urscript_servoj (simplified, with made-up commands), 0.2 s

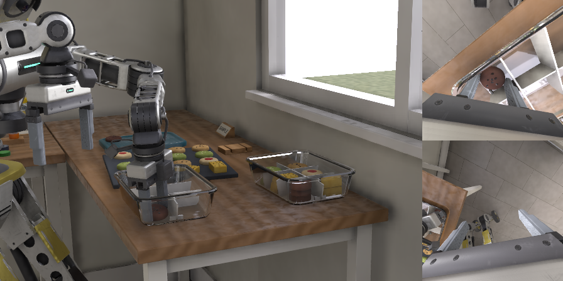R joints 134 77 -119 114 -76 98 -127, 360 -355 1000, 1 0 -100, -28 -96 0, 110. L joints 79 -10 -94 64 78 -89 61, 432 -97 807, 2 11 -99, 24 97 11, 53. Torso joints 354. Base. Camera 884 -1376 1268, -24 94 -22, 97 24 -3
right: servoj([2.3389, 1.3363, -2.0805, 1.9957, -1.3240, 1.7183, -2.2207])
right: rq_move(0)
left: servoj([1.3739, -0.1712, -1.6357, 1.1220, 1.3581, -1.5580, 1.0725])
left: rq_move(133)
set_torso([0.354])
set_base([0.000, 0.000, 0.0000])

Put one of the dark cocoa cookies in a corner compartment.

left: servoj([1.3709, -0.1684, -1.6376, 1.1233, 1.3552, -1.5553, 1.0726])
left: rq_move(138)
set_base([0.000, 0.000, -0.0001])
